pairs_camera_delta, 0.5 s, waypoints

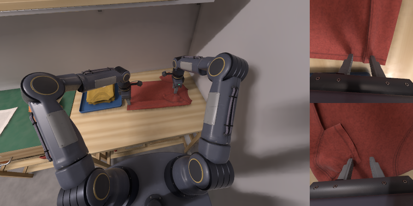R 144 -98 839, 0 58 81, -9 -81 58, 40. L -171 -18 779, 0 58 82, 9 81 -57, 40. Base. Head -9 54. Camera 1451, 0 -58 -81

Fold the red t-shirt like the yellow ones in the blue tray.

R: position x=-4 y=-33 z=+14 rotation rx=-0.1 ry=+0.0 rz=+0.0 | L: position x=-2 y=-29 z=+11 rotation rx=-0.1 ry=+0.0 rz=+0.0 | base forward=+0 left=+0 turn_left=+0.0 | head pan=-0.2 tilt=-0.2
